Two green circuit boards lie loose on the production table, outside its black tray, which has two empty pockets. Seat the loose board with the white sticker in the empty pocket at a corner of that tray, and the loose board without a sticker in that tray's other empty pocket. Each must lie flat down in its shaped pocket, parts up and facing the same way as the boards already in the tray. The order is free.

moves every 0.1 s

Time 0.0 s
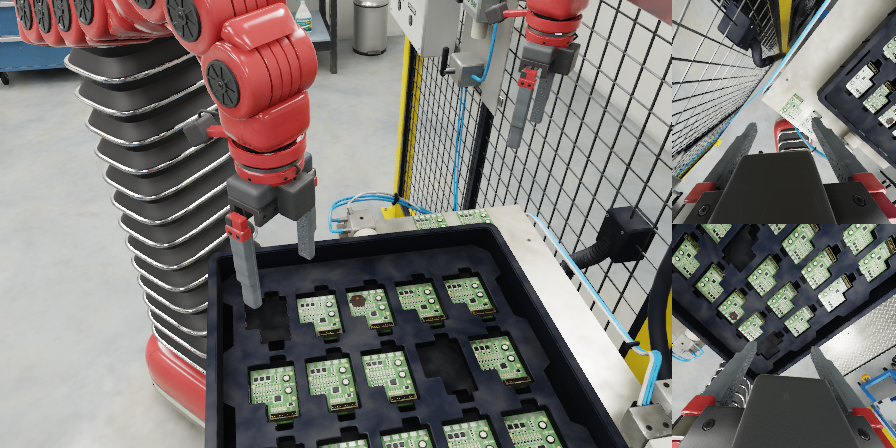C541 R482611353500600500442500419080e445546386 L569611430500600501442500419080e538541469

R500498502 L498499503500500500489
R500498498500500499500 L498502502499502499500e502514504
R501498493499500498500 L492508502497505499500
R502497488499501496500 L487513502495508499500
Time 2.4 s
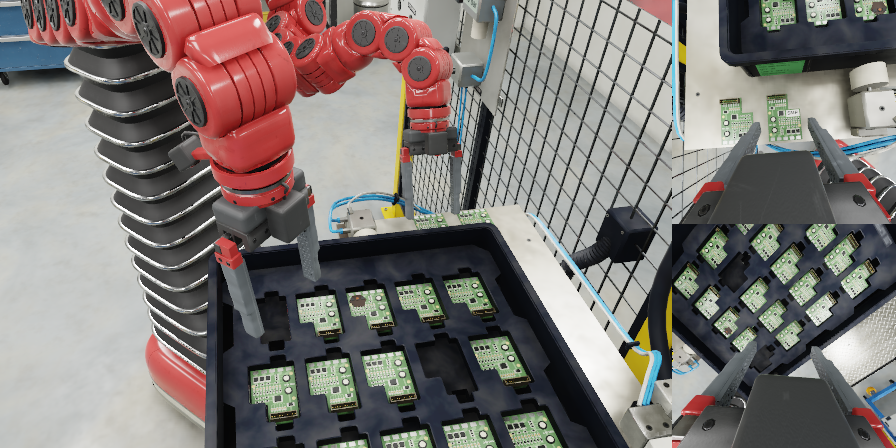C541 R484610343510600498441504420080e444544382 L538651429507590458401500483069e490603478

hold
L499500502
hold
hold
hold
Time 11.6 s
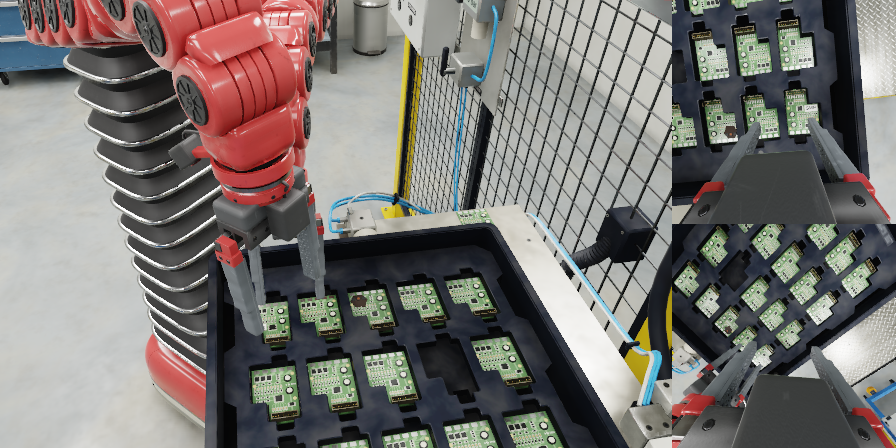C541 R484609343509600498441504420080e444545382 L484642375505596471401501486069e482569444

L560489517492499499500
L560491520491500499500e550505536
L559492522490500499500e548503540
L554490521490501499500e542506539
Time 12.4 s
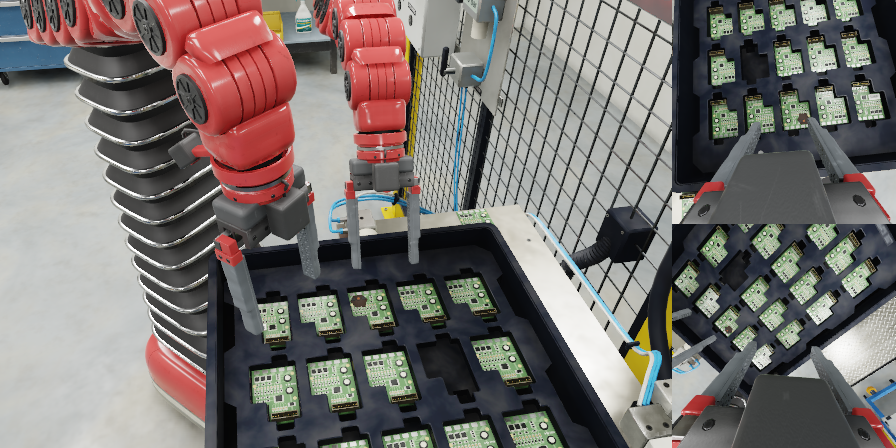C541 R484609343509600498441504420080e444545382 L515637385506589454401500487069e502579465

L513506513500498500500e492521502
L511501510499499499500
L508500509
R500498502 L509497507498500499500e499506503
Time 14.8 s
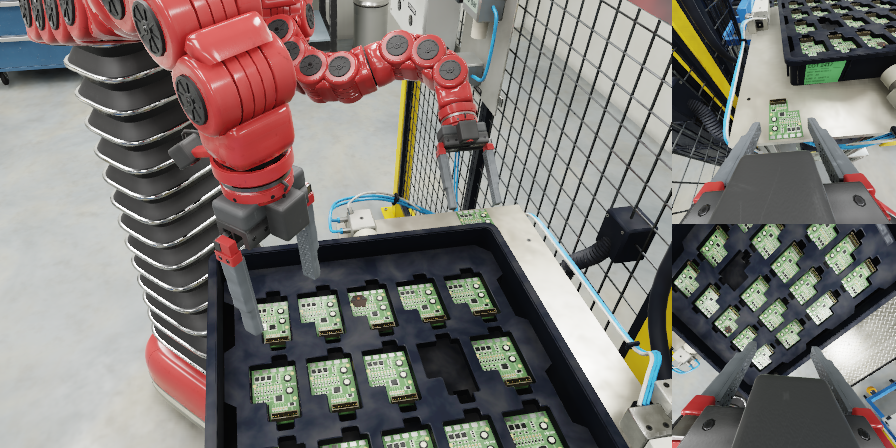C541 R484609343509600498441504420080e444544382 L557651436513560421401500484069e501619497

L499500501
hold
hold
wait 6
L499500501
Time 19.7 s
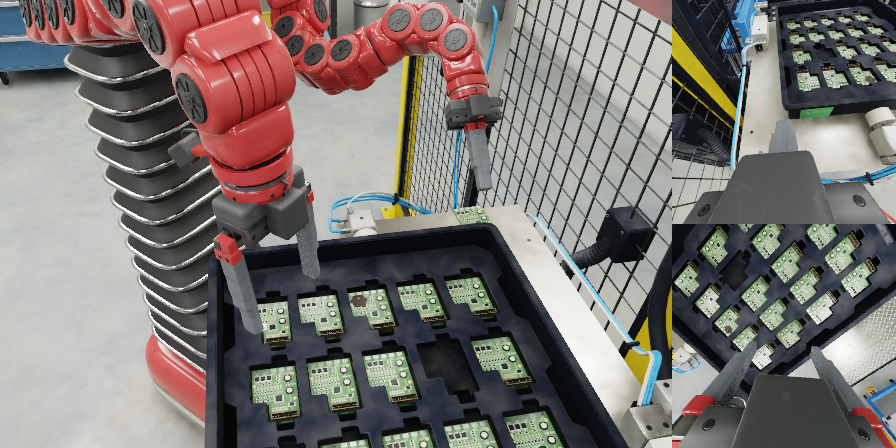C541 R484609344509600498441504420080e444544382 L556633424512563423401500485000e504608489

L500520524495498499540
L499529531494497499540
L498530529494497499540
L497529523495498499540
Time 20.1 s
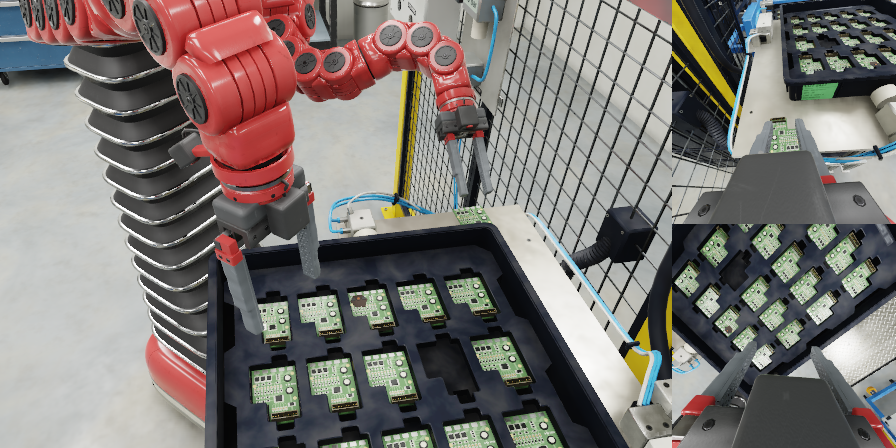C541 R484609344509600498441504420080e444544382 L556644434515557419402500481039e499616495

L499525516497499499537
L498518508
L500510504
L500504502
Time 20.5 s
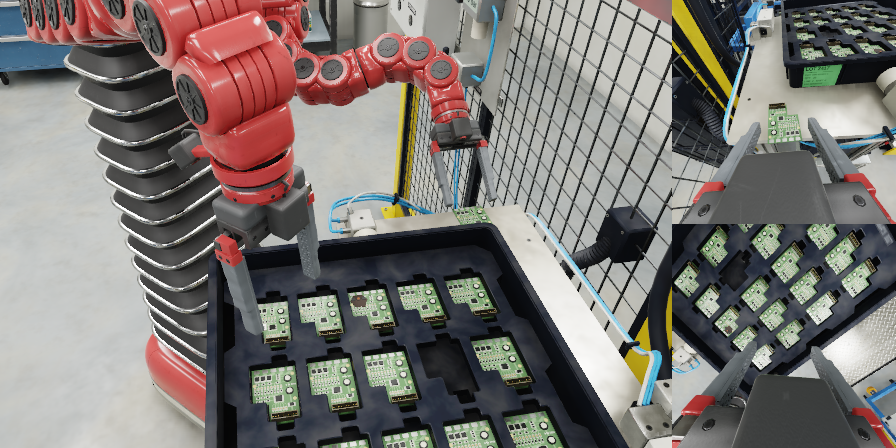C541 R484609343509600498441504420080e444544382 L556650437516556418402500481069e497621499

hold
L499500501
hold
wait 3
L500501502
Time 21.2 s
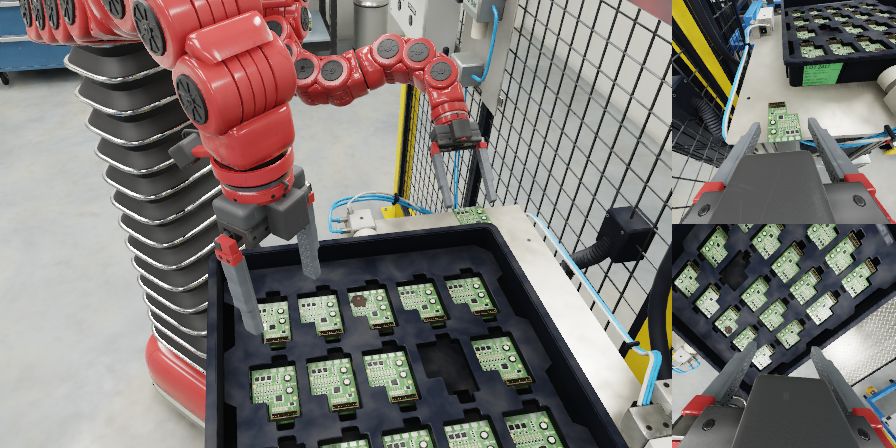C541 R484609343509600498441504420080e444544382 L556651437516556419402500481069e497622499

L500503502
L500504502
L500504502499499500500
L500504502
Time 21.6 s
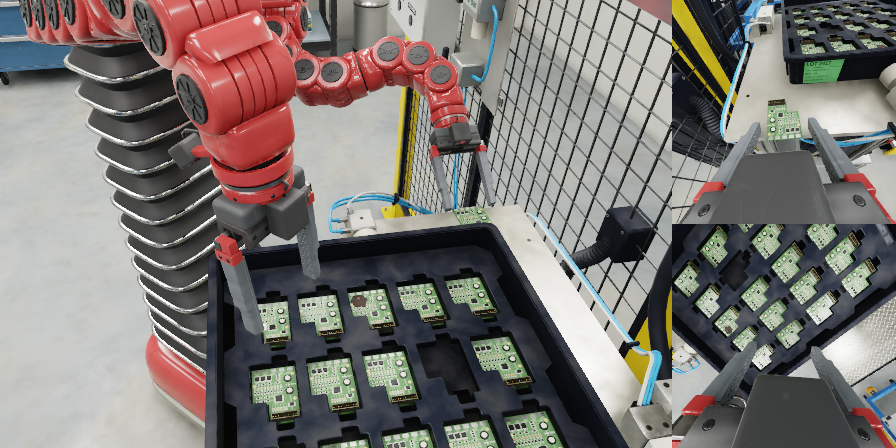C541 R484609343509600498441504420080e444544382 L556653437516555418402500481069e496622499

L499504502
L499503502500500500500
L500503502
L500503502
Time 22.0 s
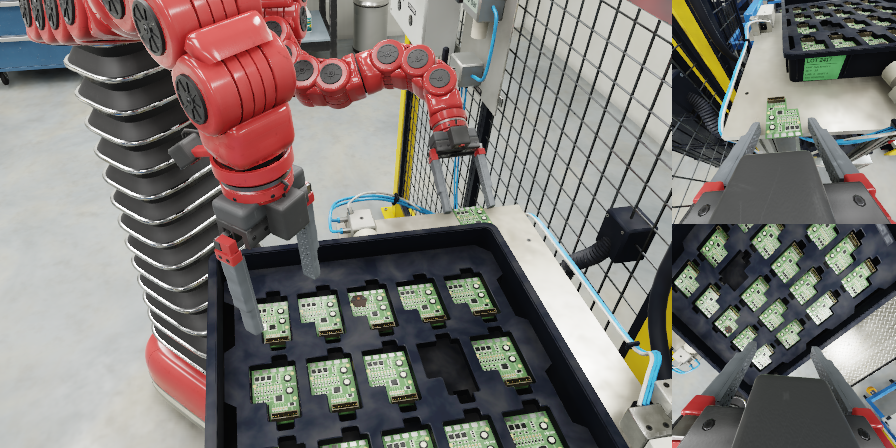C541 R484609343509600498441504420080e444544382 L556654437516555418402500480069e496623500

L500503502
L499502502
L500499501
hold
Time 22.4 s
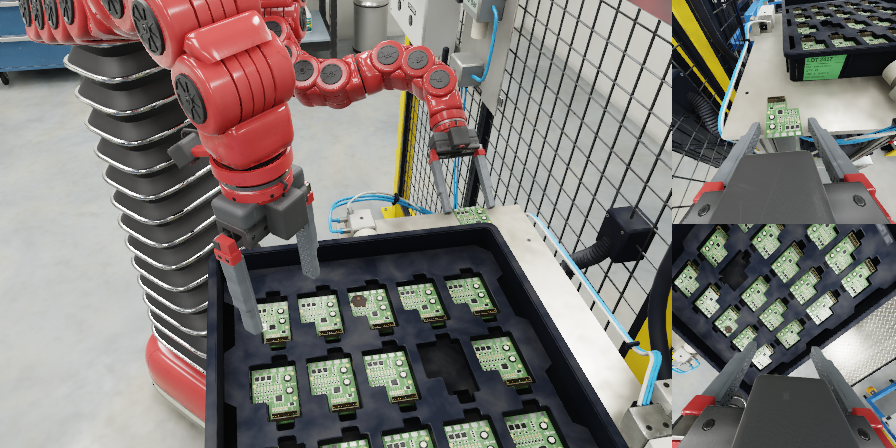C541 R484609343509600498441504420080e444544382 L556654437516555418402500480069e496624500

hold
L499499502
hold
hold
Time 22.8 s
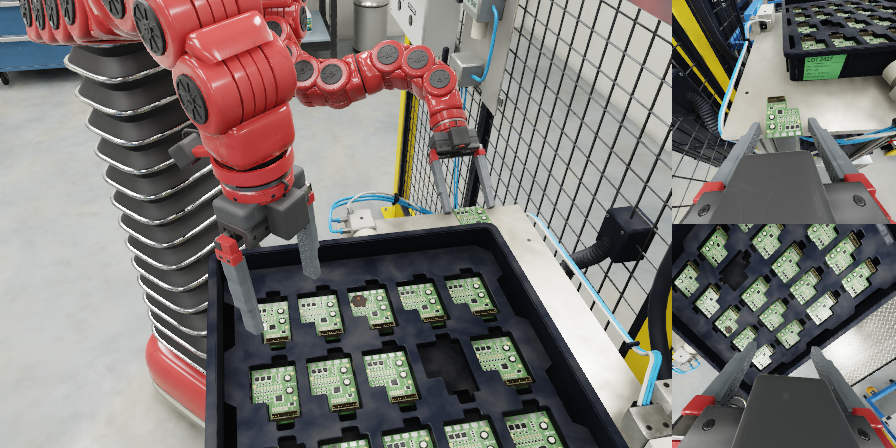C541 R484609344509600498441504420080e444544382 L556654437516555418402500480069e496624500

L500499502500500500460
L500499502500500500460
L500499502500500500460
L499499501500500500490
L499499501500500500490
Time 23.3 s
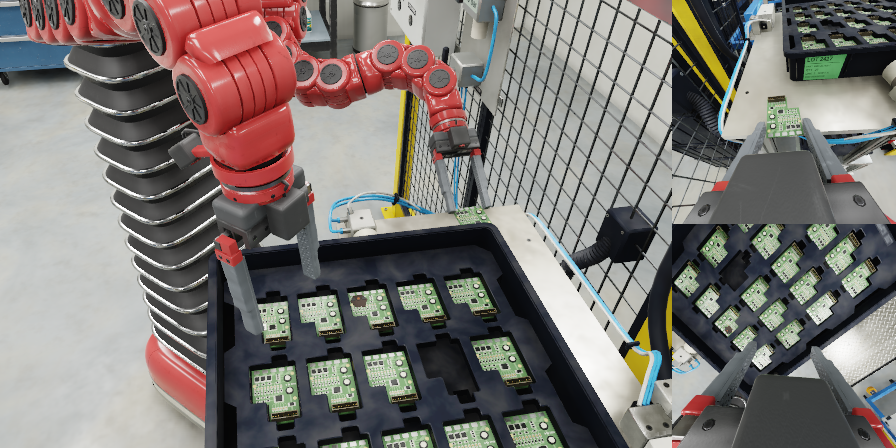C541 R484609343509600498441504420080e444544382 L556654437516555418402500480054e496624500

L500499501500500500490
hold
hold
hold
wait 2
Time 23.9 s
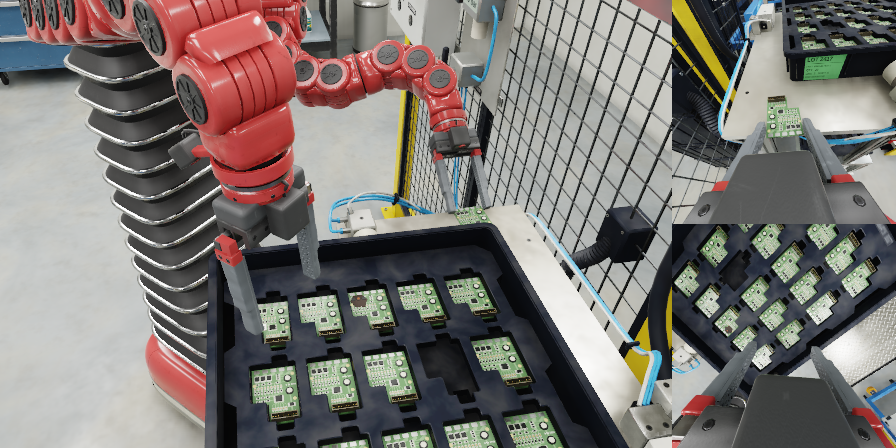C541 R484609343509600498441504420080e444544382 L556654437516555418402500480054e496624500

L499484501
L499469500
L500456495
L501455488501501500500
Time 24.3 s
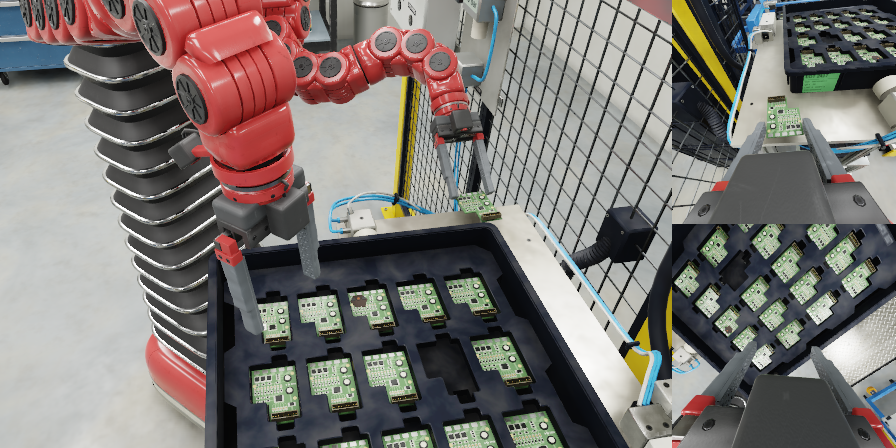C541 R484609344509600498441504420080e444544382 L556644436517556419402500480054e496620498

L502455480
L502462473502501501500
L500479464502501501500
L498497456503501501500
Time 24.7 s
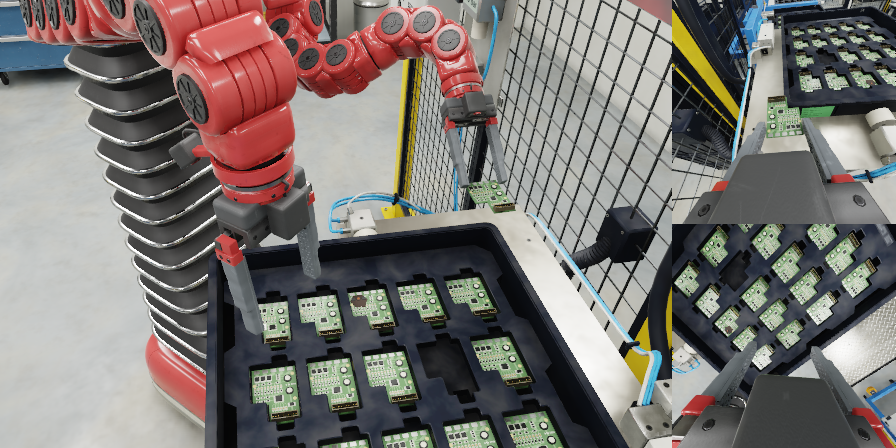C541 R484609344509600498441504420080e444544382 L556633425515559421402499482054e501611491

L496504449503500500500
L493503445503500500500
L490498444502500499500
L487496445502500500500
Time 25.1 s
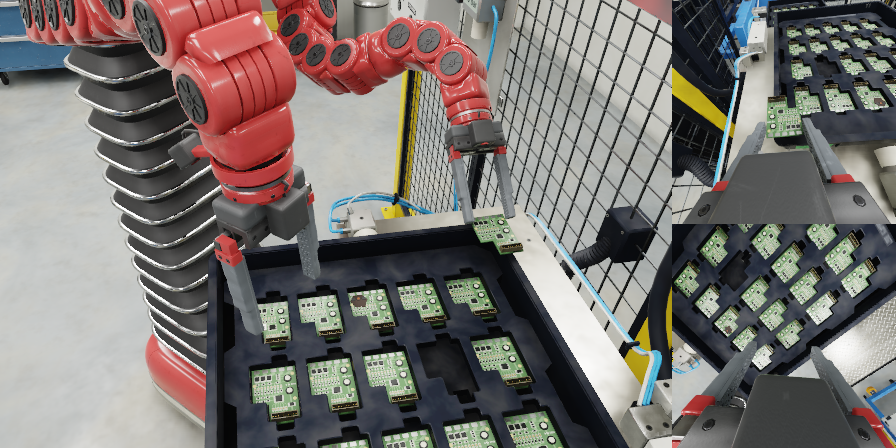C541 R484609343509600498441504420080e444544382 L554635404513563424402500483054e504607483

L484496447502500500500
L482496448502500500500
L479497449501500500500
L476500450502500500500
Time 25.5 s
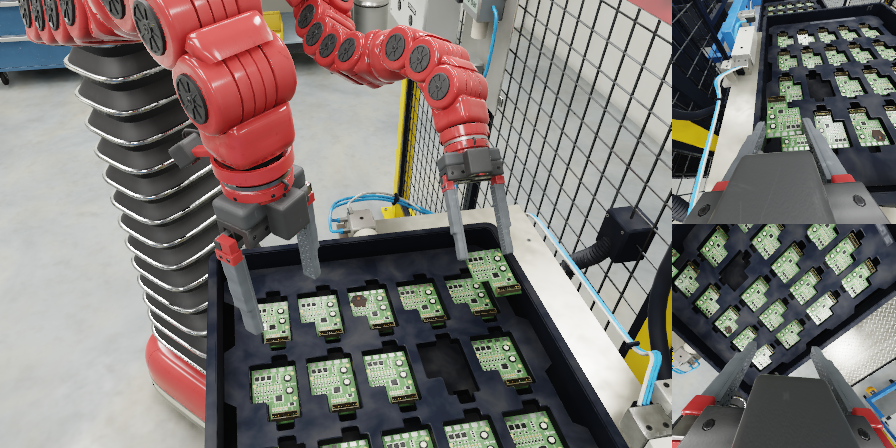C541 R484609343509600498441504420080e444545382 L547634383513566426402500483054e509600475

L473503452502501501500
L472504454502501501500
L471505457502501501500
L472507460502500501500
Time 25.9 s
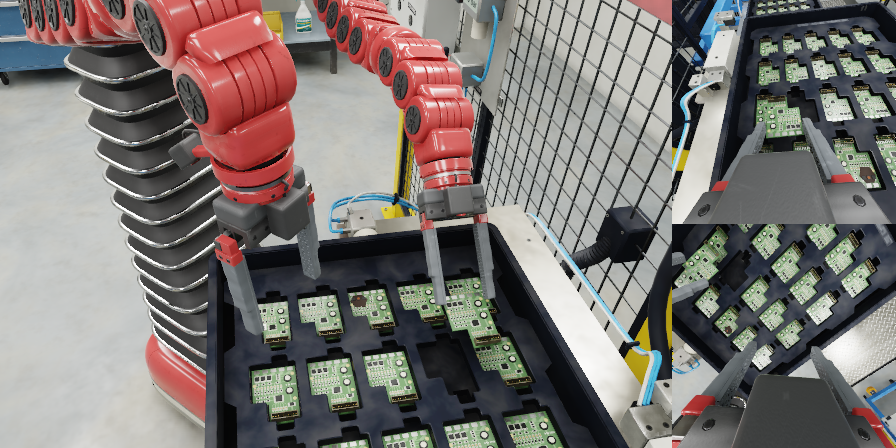C541 R484609343509600498441504420080e444545382 L538637365512569428401500484054e514589464

L475508466
L479508473501499501500
L486507484
L493506494
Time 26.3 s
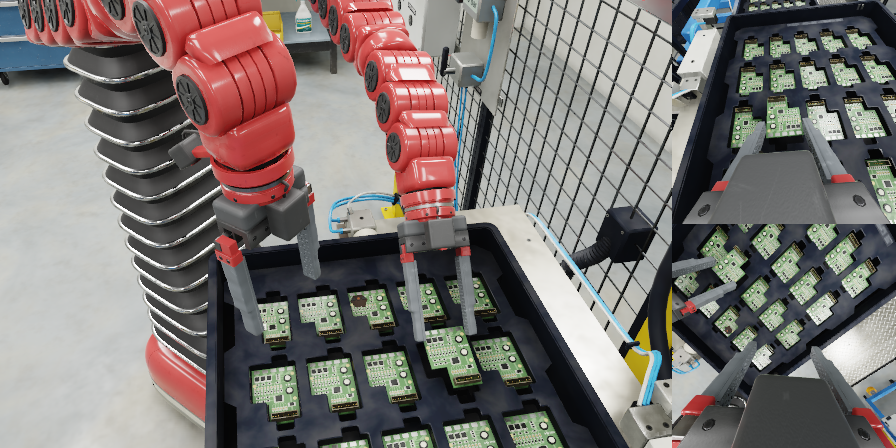C541 R484609343510600498441504420080e444545382 L531640355511570429401499484054e510581452

L498504501
hold
R500498502 L498500504
hold
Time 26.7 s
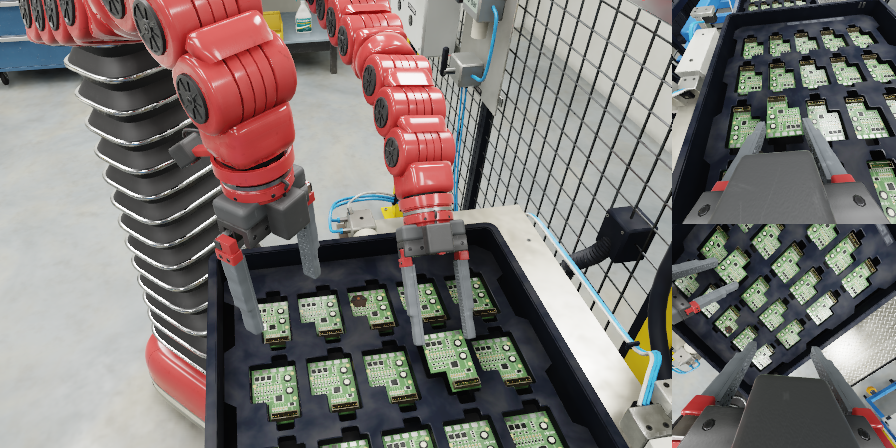C541 R484609343509600498440504420080e444544382 L531641355512570429401500483054e509581451

hold
L499499503
R500499502 L499499503
hold
hold
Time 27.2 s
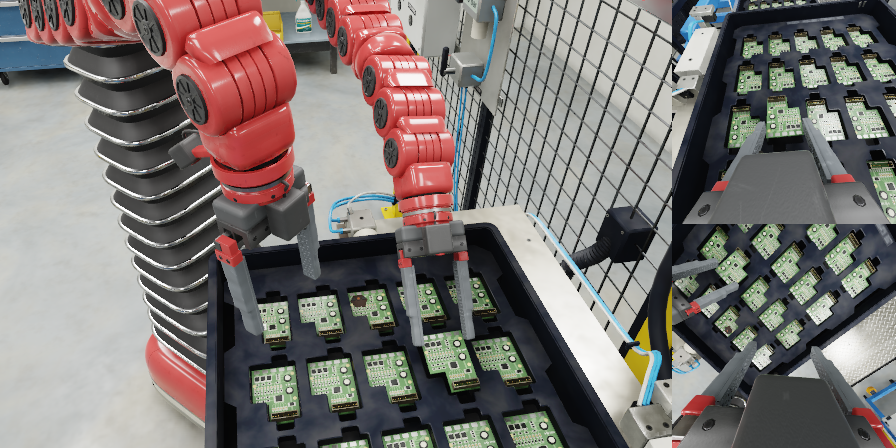C541 R484609343509600498441504420080e444544382 L531642355512570429401500483054e509581451

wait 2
L499498504
L499498505
hold
L499498504
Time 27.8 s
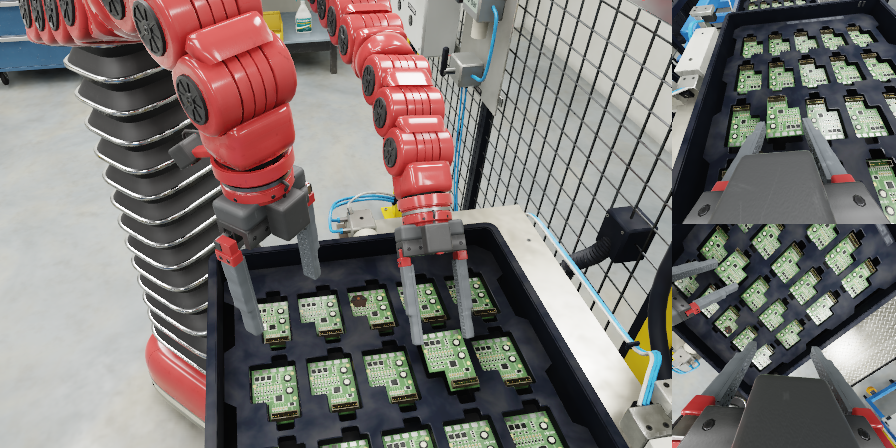C541 R484609343509600498441504420080e444544382 L531642356512570429401500483054e509581451

hold
hold
L499502503
L500505504500501500500
L500508504
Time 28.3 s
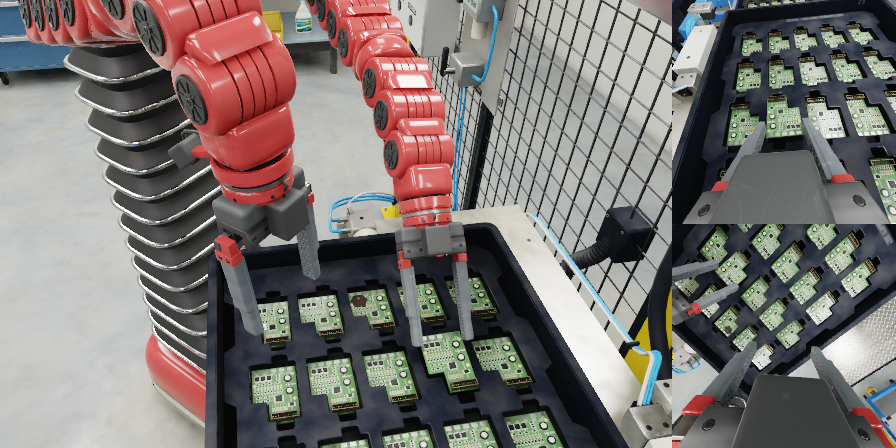C541 R484609343509600498441504420080e444544382 L531643356511570430401500484054e509582451

L500507503
L498505502
L500503503
L498502503
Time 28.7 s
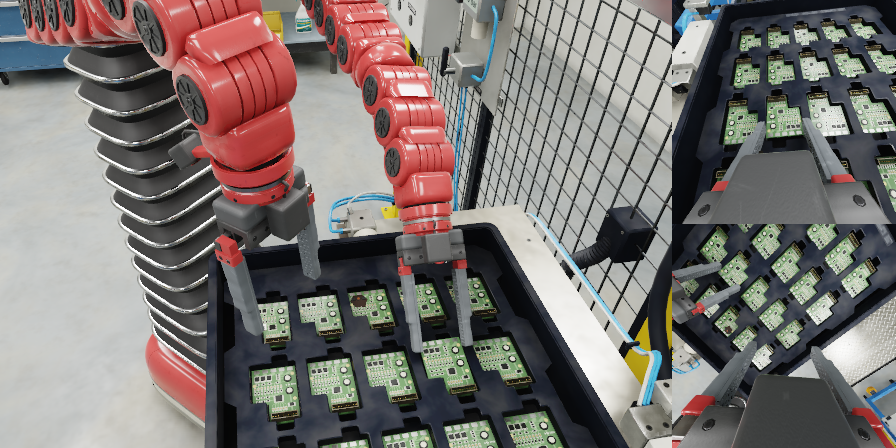C541 R484609343509600498441504420080e444544382 L531646356511570429401500484054e509585451

hold
hold
hold
L499498503500500500510
hold
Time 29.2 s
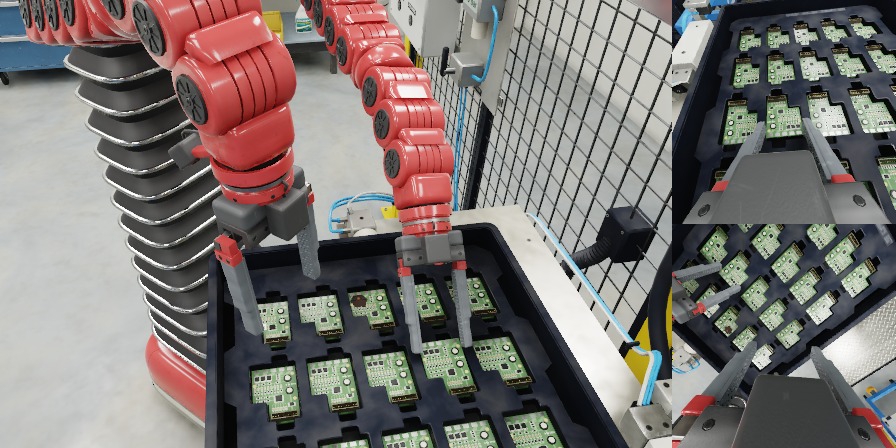C541 R484609343509600498441504420080e444544382 L531646356511570429401500484056e509585451

hold
hold
L499493504
L498485505
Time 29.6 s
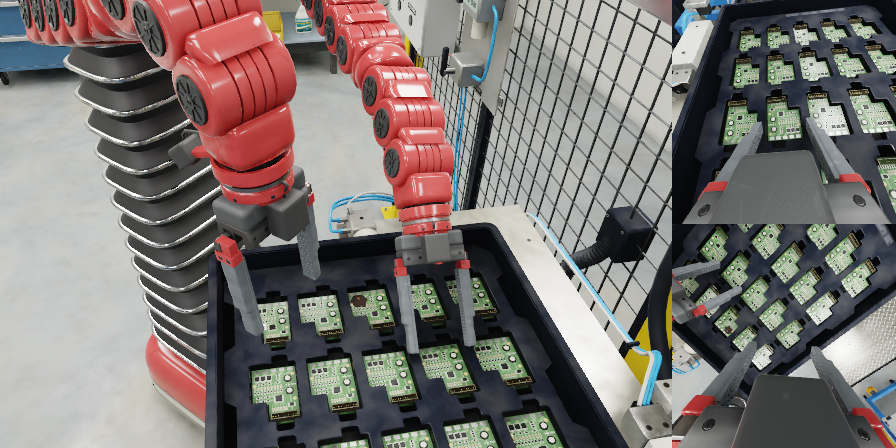C541 R484609343509600498441504420080e444544382 L531645356511570429401500484064e509585451

L497475509
L495467515e507487517
L493462521500500500500e505488522
L491465526
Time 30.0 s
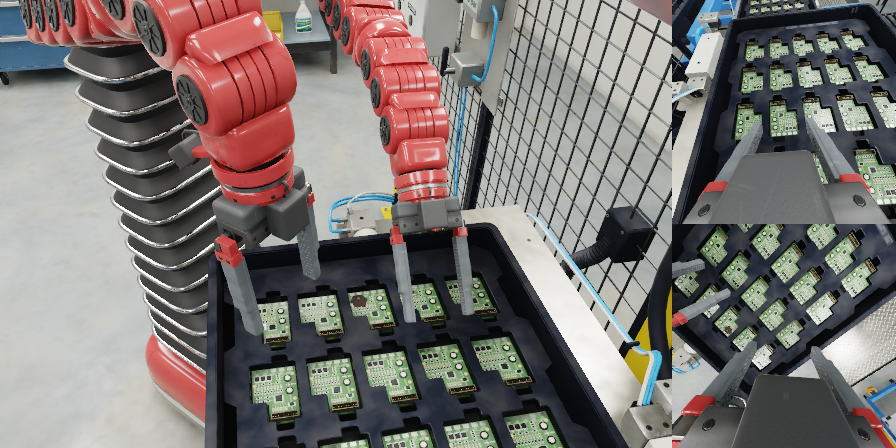C541 R484609343509600498441504420080e444544382 L529634361512570430401500484064e510581457

L491471523
L494484515
hold
R500499502 L500499502
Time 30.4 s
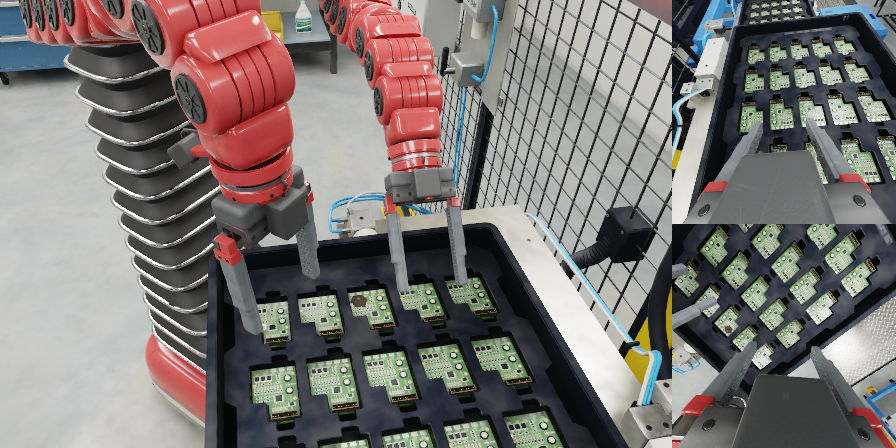C541 R484609343509600498441504420080e444545382 L527628365512570430401500484064e509581463

hold
hold
hold
hold
